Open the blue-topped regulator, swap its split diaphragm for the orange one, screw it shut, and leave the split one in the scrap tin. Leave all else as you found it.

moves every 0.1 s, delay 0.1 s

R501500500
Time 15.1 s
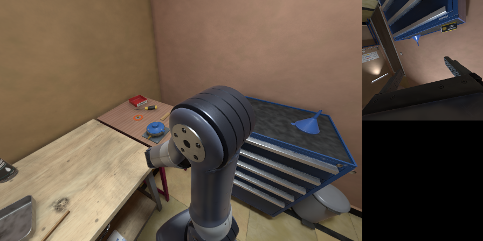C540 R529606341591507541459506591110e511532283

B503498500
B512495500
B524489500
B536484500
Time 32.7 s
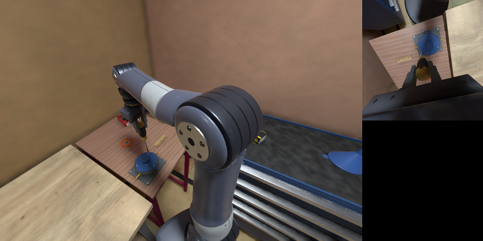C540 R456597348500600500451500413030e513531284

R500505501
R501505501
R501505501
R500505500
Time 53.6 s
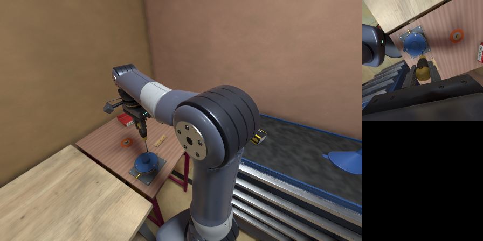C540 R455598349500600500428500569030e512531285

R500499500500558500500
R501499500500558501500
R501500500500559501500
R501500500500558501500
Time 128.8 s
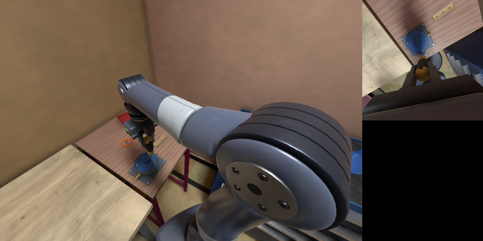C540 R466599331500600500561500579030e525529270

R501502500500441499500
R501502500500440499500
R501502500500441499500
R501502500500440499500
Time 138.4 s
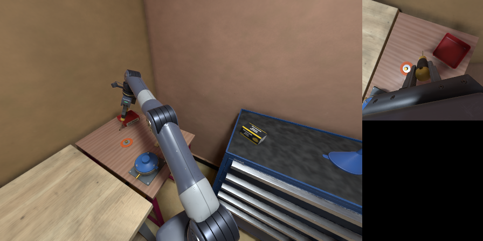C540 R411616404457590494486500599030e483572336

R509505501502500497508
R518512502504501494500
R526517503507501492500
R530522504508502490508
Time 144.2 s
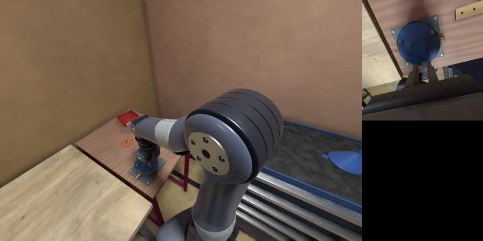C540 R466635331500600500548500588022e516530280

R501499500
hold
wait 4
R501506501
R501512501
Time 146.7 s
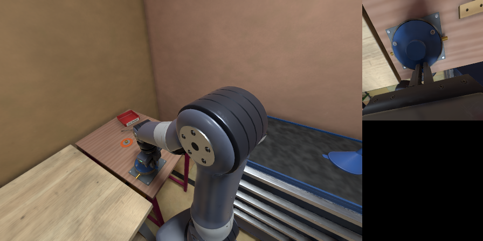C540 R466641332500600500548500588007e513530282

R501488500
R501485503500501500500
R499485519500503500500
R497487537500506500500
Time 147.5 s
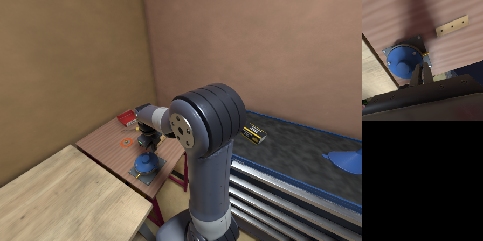C540 R464634351500600499557501582007e509533292

R496514547501507500500
R497519540501506500500
R498521526
R499519511
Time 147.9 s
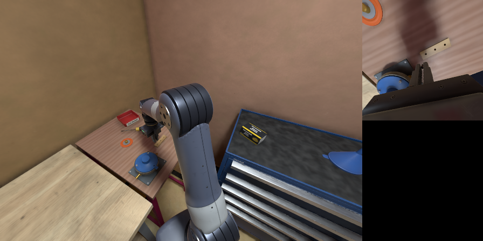C540 R462640371500600500565500576007e502540308

R500511502
R501503499
hold
hold
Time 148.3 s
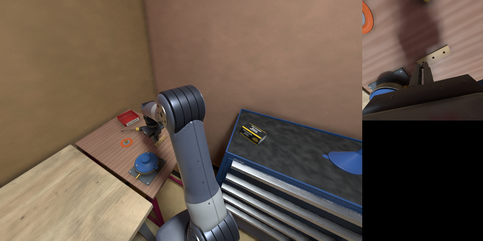C540 R461646374500600500566500575007e500543312

hold
hold
hold
R501499499
hold
R501499499
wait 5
R501500500
R502503500
R502505500
R502505499
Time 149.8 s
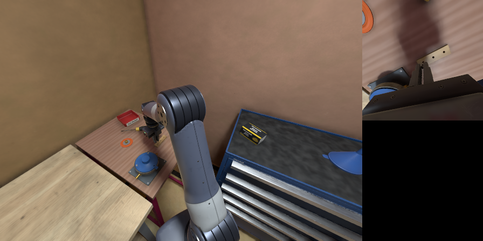C540 R462646374500600500566500575007e500542312

R502505499
R502505500
R501505500
R500505499
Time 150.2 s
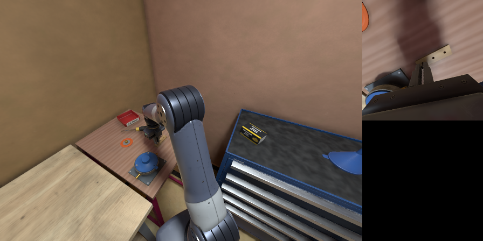C540 R462649374500600500566500575007e500543313

R500505499
R501505500
R501504500
hold
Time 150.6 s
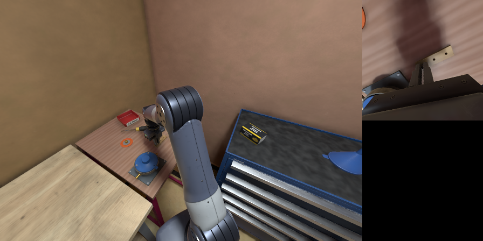C540 R462651374500600500566500575007e499544314

hold
R501499499
hold
R501499499500500500514
hold
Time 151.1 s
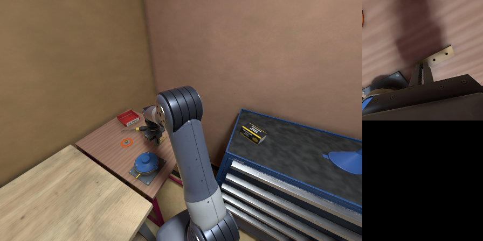C540 R462652374500600500566500575009e499544314

hold
hold
hold
hold
hold
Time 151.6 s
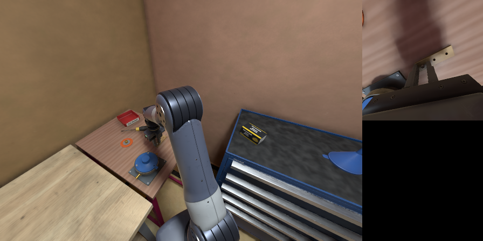C540 R462652374500600500566500575021e499544314

R501489500
R500476498
R498464492500499500500
R495460483500495500500
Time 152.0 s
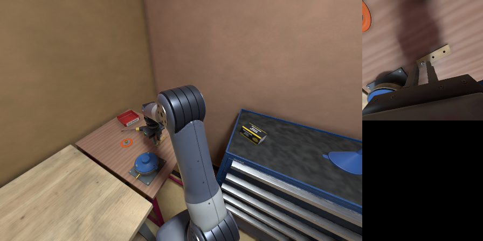C540 R462645373500600500566500575021e500542312

R490467471500478500500
R486476461500462500500
R483485455500456500500
R482490452499457499500
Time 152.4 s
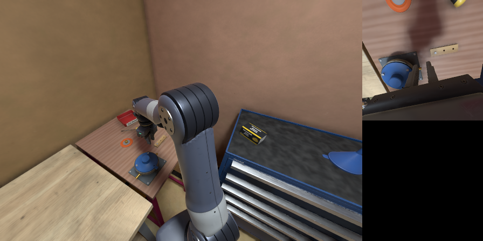C540 R457632360500600501531499595021e503536300

R481493452499458499500
R482494453500458500500
R484498456500461500500
R486504464499468500500
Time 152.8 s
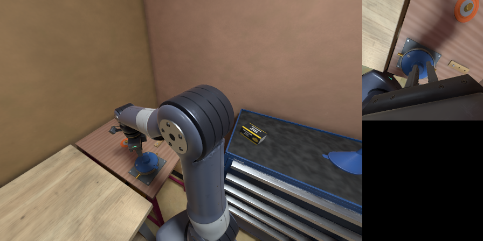C540 R449629339500600501469499595021e506533289

R491512478499482500500
R497517490
R500512497500499501500
hold
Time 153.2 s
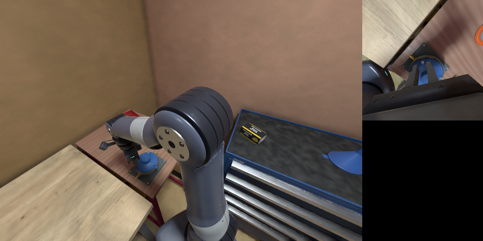C540 R446635331500600500448500585021e505532286

hold
hold
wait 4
R500500501
hold
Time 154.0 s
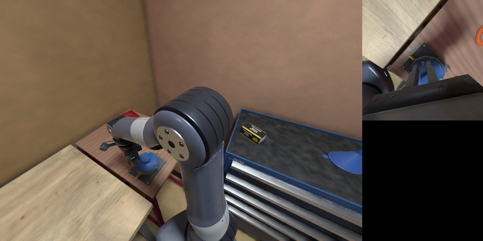C540 R446635331500600500448499585021e505532286

hold
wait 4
R502505500
R502511500
R501513500
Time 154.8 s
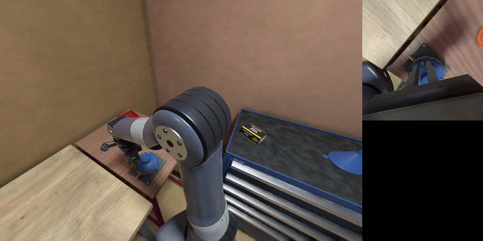C540 R446637331500600500448499585021e504533287

R501511499
R501506499
hold
R501500500
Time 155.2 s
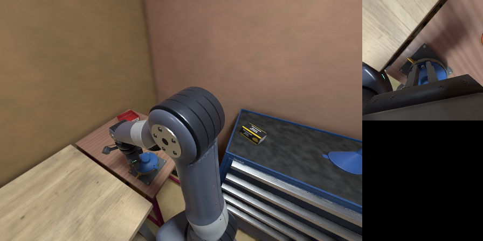C540 R446641331500600500448500585021e503533288

R501500500500500500478
hold
hold
hold
hold
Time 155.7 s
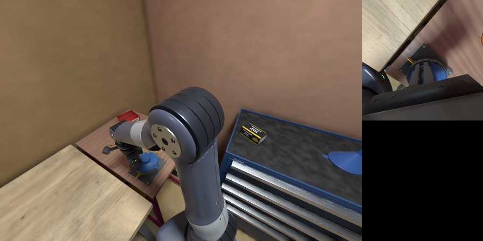C540 R446641331500600500448499585008e502533288

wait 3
R501496500
R501492500
R501488500
R502485501
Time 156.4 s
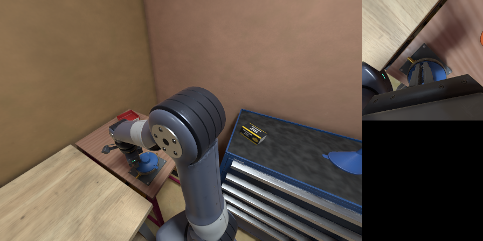C540 R446639331500600500448500585007e503533288

R505479509500502500500
R509475520500504500500
R514484532500508500500
R518496540500511500500
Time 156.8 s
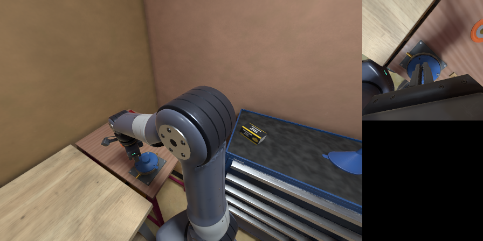C540 R447631335500600500450500587007e506532287

R519505544500512499500
R519509543500511499500
R519510544500511500500
R519510544501511500500
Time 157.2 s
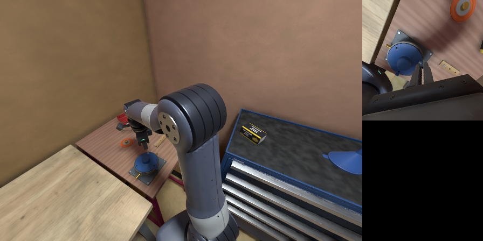C540 R455632354500600499465501594007e504535295

R518510542501511500500
R518512542501512500500
R517516538501510500500
R514519530501507500500
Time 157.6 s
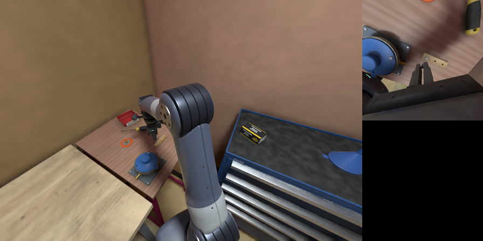C540 R462637373500600500482500598007e502540308

R508519518500504500500
R503517507
R501509501
hold
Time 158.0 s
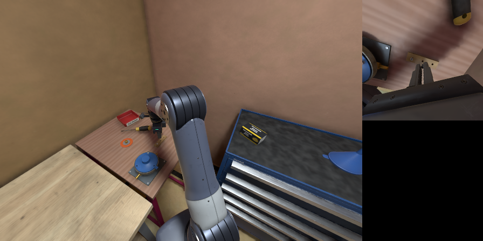C540 R466645382500600500489501599007e501544316

R501500499
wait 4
R501499499
R501499498
hold
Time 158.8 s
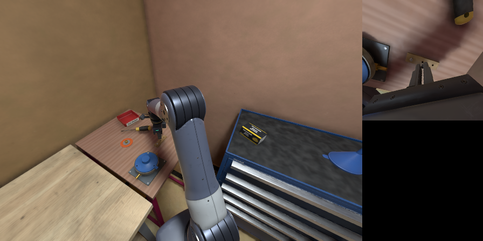C540 R466646381500600500489500599007e501544316

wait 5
R501500500
R501503500
R501505500
R501505500
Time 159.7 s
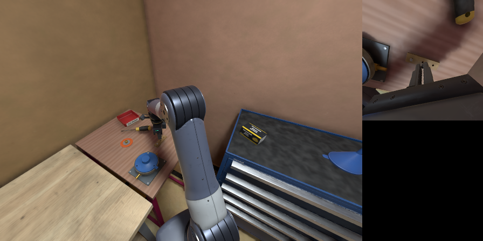C540 R466647381500600500489500599007e501545316

R501505500
R501505499
R501505499
R501504500
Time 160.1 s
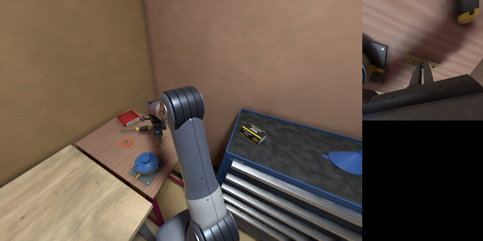C540 R466649381500600500489500599007e500545317

R501504500
R501505500
R501504499
hold
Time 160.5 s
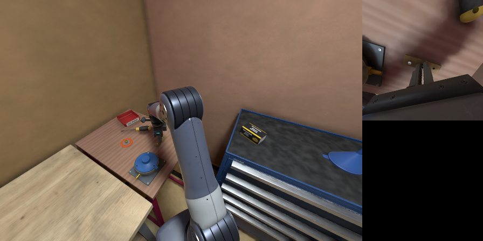C540 R466652382500600500489500599007e500546318

hold
hold
R500499500500500500514
hold
hold
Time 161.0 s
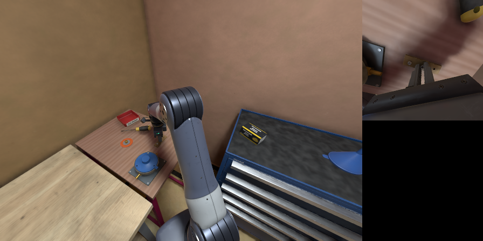C540 R466652382500600500489500599014e500546318

hold
hold
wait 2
R501490499
R501481497500498500500
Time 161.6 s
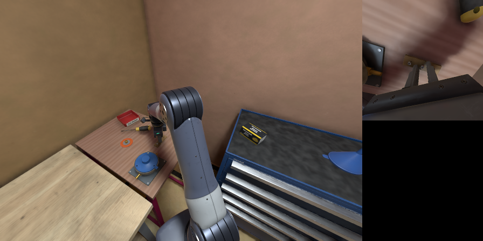C540 R466652382500600500489500599021e500546318

R498478489500489500500
R494480480500478500500
R491481473500467500500
R491485471500459500500
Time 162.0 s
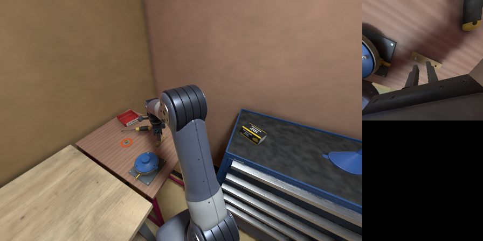C540 R465643377500600500472500596021e501542312

R490486468500455500500
R489486466500455500500
R490487466500455499500
R491489469500456499500
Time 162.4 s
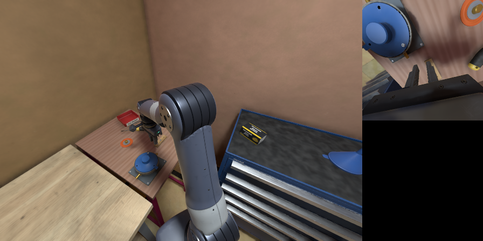C540 R460637364500600500420500560021e503537302

R492491474500459500500
R494494479499465500500
R495500484499479500500
R496506488
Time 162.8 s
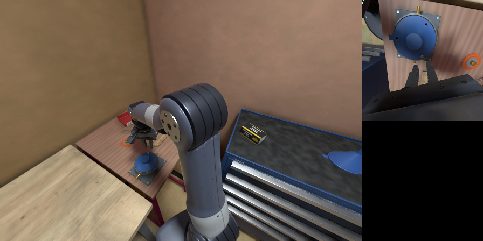C540 R457633352500600500400500503021e505534294

R498505493
hold
hold
hold
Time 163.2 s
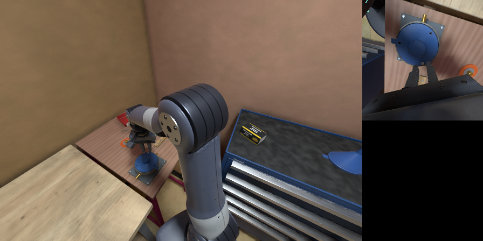C540 R455635349500600500400500498021e505534293

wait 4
R501505500
R502511501
R502513501
R501512500
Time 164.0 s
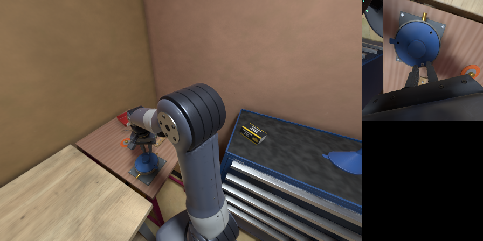C540 R456638349500600500400500498021e504534294

hold
R501502499
hold
R501499500500500500478
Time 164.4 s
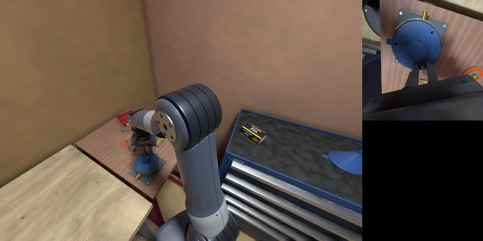C540 R456641349500600500400500498021e503535296

hold
hold
hold
hold
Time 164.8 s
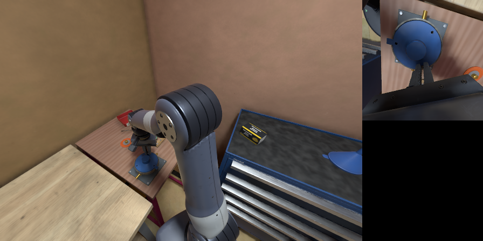C540 R456641349500600500400500498008e503535296

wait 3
R501496500
R501492500
R501489500
R502487502
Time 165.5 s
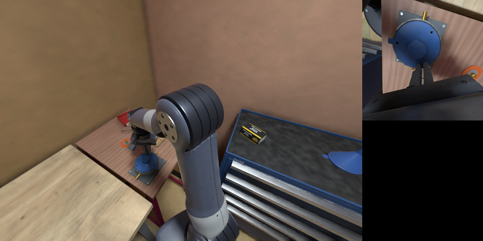C540 R456638349500600500400500498008e504535295

R507487516500503500500
R513491531500507500500
R516502539500509500500
R517511543501509500500
